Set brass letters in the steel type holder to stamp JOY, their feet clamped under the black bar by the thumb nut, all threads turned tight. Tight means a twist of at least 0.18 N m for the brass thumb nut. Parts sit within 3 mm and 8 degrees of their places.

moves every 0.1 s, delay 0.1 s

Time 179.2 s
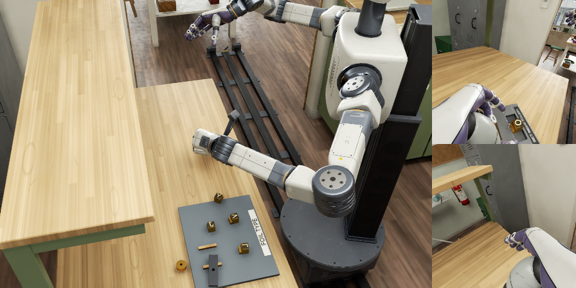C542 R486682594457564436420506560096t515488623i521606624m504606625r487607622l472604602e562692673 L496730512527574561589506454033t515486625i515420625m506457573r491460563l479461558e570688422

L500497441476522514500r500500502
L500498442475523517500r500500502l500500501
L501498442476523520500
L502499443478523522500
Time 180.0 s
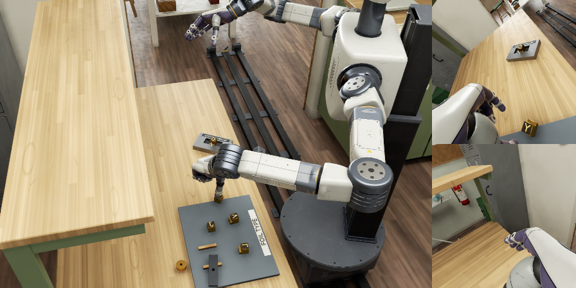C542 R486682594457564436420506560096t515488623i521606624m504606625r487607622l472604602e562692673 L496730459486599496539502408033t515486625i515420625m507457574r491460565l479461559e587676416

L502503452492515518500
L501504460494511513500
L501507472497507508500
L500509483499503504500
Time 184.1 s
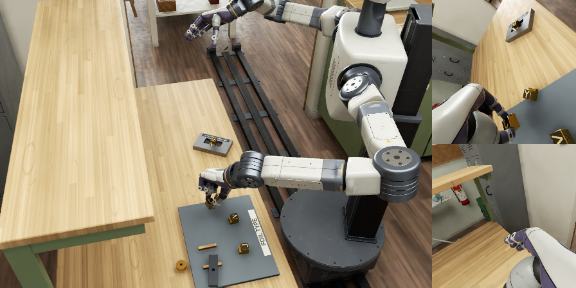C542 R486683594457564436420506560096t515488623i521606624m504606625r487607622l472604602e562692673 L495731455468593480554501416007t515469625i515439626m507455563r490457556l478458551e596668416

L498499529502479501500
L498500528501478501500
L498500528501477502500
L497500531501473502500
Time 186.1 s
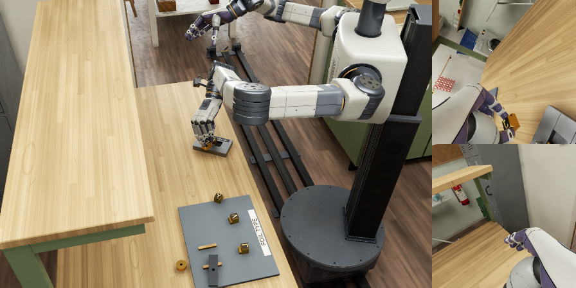C542 R486683595457564436420506560096t515488623i521606624m504606625r487607622l472604602e562692674 L491731518520592466562515577007t515468625i515439626m507455563r490457556l478458551e521664475

L498507538499476501500e494497557
L499512524500486500500e497504535
L499515512500494500500
L500511503
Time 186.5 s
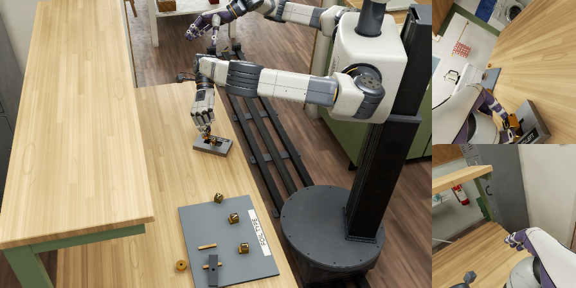C542 R486682595457564436420506560096t515488623i521606624m504606625r487607622l472604602e562692674 L491736532529592472536517592007t515469625i515439626m507455563r490457556l478458551e518663501

L500504501
hold
hold
L501501500499502499500
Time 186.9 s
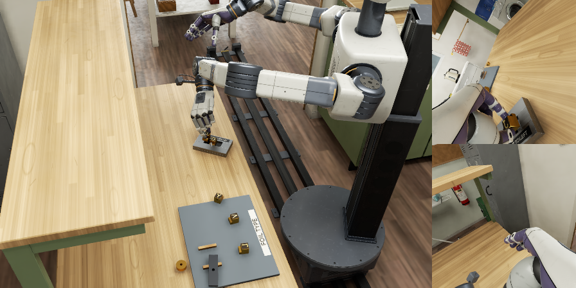C542 R486683594457564436420506560096t515488623i521606624m504606625r487607622l472604602e562692674 L491737533529592472536517592007t515468625i515439626m507455563r490457556l478458551e518664501

L502503499499502498500
L503503499499502499500
L503502499
L501502499500500500500
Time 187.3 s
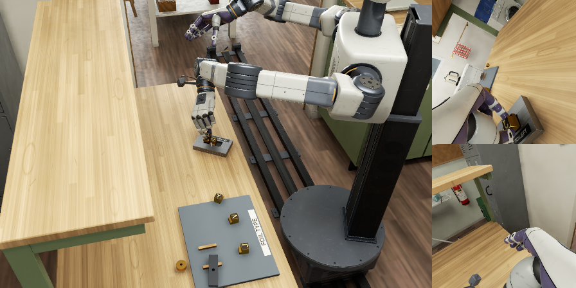C542 R486683594457564436420506560096t515488623i521606624m504606625r487607622l472604602e562692674 L492738532529591470538518591007t515468625i515439626m507455563r490457556l478458551e518664501

L500503500
L500502501
L501501502
L500501500504500498500
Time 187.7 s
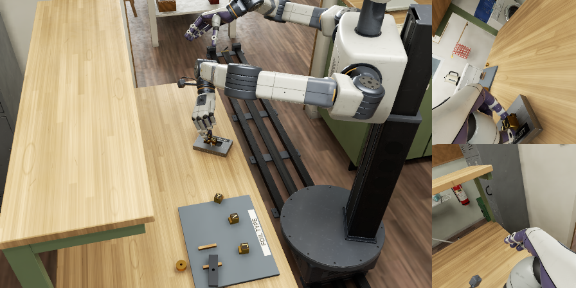C542 R486683594457564436420506560096t515488623i521606624m504606625r487607622l472604602e562692674 L492739532529591470538518591007t515468624i515439626m507455563r490457556l478458551e517665501

L499502498509500497500t502485496i503516494e501493488
L499503497509500497500
L500503498507500498500e502492491
L500503500504500498500
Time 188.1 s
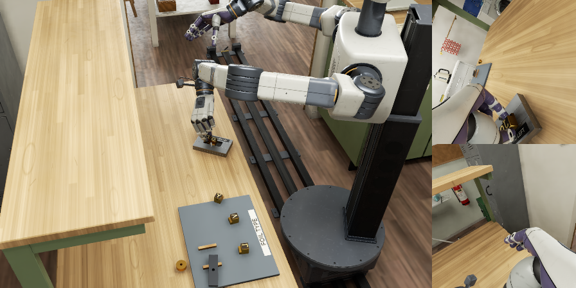C542 R486682594457564436420506560096t515488623i521606624m504606625r487607622l472604602e562692674 L492740532533592480539507592007t516468625i516439626m507455563r490457556l478458551e518663497

L499502500
hold
hold
L500501500t501490497i501513496
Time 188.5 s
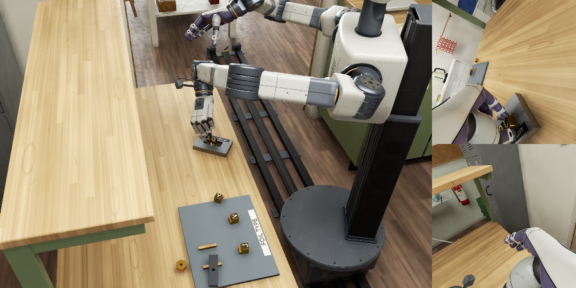C542 R486682594457564436420506560096t515488623i521606624m504606625r487607622l472604602e562692674 L492740532534592482539504592007t515468625i516438626m507455563r490457556l478458551e518662497

L500499500t500496499i500504499
Lt500501500i500499500
Lt500503500i500497500
L500498500t500505500i500495500
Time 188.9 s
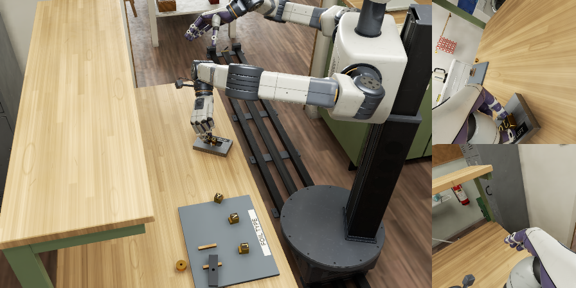C542 R486683594457564436420506560096t515488623i521606624m504606625r487607622l472604602e562692674 L492740532534592482539504592009t515469625i515436626m507455563r490457556l478458551e518662496

L500497500t500516499i500484499m500501505r500502504l501501504
L500490499t500515499i500485499m500501504l500501503
L501482495t500511500m499502507r500502507l501502506e504482497
L503479481i500497500m499501507r500500504l500500503e508472486
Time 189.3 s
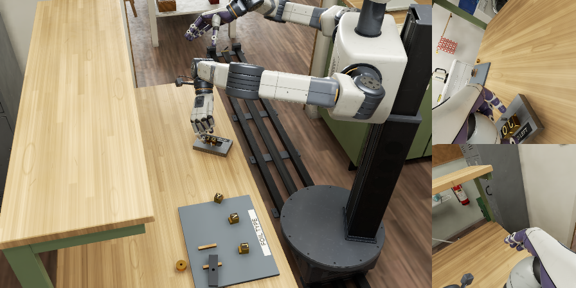C542 R486683594457564436420506560096t515488623i521606624m504606625r487607622l472604602e562692674 L492737531534592482539504592030t515484624i515422625m507456567r490459559l478460554e518661496

L505480466501501500500r500500504l500500503e510475469
L506487453m500499504l500500502e512484455
L506495445r500500502e514491451
L507499442501500499500m500500501r500500502l501500501e517494449
